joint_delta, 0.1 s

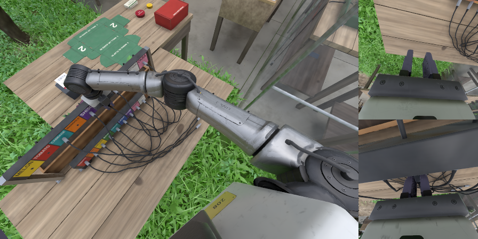R joints 76 -6 -76 50 70 -92 34, 617 77 220, 0 0 -100, 34 -94 0, 12. L joints 107 94 -100 128 93 -96 55, 330 450 333, 0 0 -100, 34 -94 0, 25. Torso joints 417. Base. Head -35 69. Camera 206 -32 740, 30 -21 -93, -57 -82 0

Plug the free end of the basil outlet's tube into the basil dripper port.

R516452504391499519443488 L501496501493500499496500 B500500500
